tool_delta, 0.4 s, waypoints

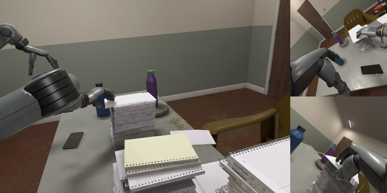R -218 336 906, 41 74 53, 46 -67 58, 29, tips 17 24 124, 26 70 125, 6 70 124, -15 70 121. L -521 171 977, 0 100 -1, -87 -1 -50, 96, tips 17 13 122, 29 -106 123, 6 -107 125, -18 -107 121. Camera 1300, -3 33 94, 100 8 0

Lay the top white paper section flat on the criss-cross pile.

R496506505500500500484t500508500i499490500m500492500r500492500 L499500501
